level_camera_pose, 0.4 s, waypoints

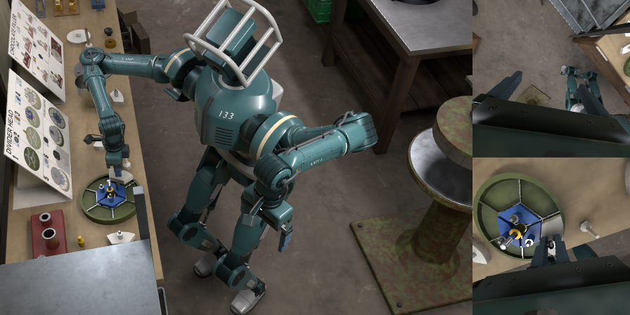R -339 1346 1179, 0 100 0, -6 0 100, 15. L 110 1011 714, 0 100 0, -70 0 72, 110. Base. Camera 1426, 3 73 68, 100 -4 0
R415836545500600500494500600015 L527753428500600500430500572110 B500500500

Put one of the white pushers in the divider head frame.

R415842545500600500494500600000 L528753428
